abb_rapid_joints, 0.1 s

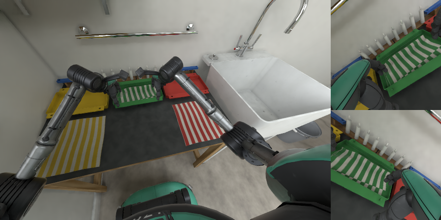R joints 45 21 -33 103 20 -85 39, 585 -95 102, 2 10 -99, 100 0 2, 80, tips 15 -1 124, 24 94 126, 6 94 125, -10 40 66, -22 39 59. L joints 44 22 -33 105 19 -86 39, 578 95 104, 2 -9 -100, -100 1 -2, 80, tips 15 1 124, 24 -94 125, 6 -94 125, -10 -40 66, -21 -39 59. Torso joints 200. Base. Head -14 42. Camera 157 -20 499, 59 -18 -79, -24 -97 4
T_ROB_R: MoveAbsJ [44.8,21.5,-33.4,102.9,19.5,-84.9,38.9], vmax, fine, tool0;
T_ROB_R: g_MoveTo 80.1;
T_ROB_R: Set_thumb [15.2,-1.1,124.3];
T_ROB_R: Set_index [23.6,94.0,125.6];
T_ROB_R: Set_middle [6.5,94.0,125.3];
T_ROB_R: Set_ring [-9.8,40.2,65.8];
T_ROB_R: Set_little [-21.5,39.2,59.3];
T_ROB_L: MoveAbsJ [44.2,21.9,-33.3,104.6,19.3,-86.1,38.7], vmax, fine, tool0;
T_ROB_L: g_MoveTo 80.0;
T_ROB_L: Set_thumb [14.8,0.7,124.4];
T_ROB_L: Set_index [24.0,-94.2,125.3];
T_ROB_L: Set_middle [6.4,-94.3,125.3];
T_ROB_L: Set_ring [-9.8,-40.2,65.9];
T_ROB_L: Set_little [-21.0,-38.7,59.5];
Set_torso [199.6];
Set_base [0.0,0.0,0.0];
Set_head [-14.0,42.0];

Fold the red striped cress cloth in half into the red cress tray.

T_ROB_R: MoveAbsJ [42.8,22.4,-33.3,106.7,19.4,-86.7,40.0], vmax, fine, tool0;
T_ROB_R: g_MoveTo 80.2;
T_ROB_R: Set_thumb [15.3,-1.2,124.4];
T_ROB_R: Set_index [23.6,94.2,125.6];
T_ROB_R: Set_middle [6.4,94.3,125.3];
T_ROB_R: Set_ring [-9.9,40.5,66.3];
T_ROB_R: Set_little [-21.4,39.2,59.2];
T_ROB_L: MoveAbsJ [42.9,22.5,-33.2,107.0,19.2,-87.2,39.4], vmax, fine, tool0;
T_ROB_L: g_MoveTo 80.1;
T_ROB_L: Set_thumb [14.9,1.2,124.3];
T_ROB_L: Set_index [24.0,-94.4,125.3];
T_ROB_L: Set_middle [6.4,-94.4,125.3];
T_ROB_L: Set_ring [-9.9,-40.3,65.6];
T_ROB_L: Set_little [-21.4,-39.5,58.9];
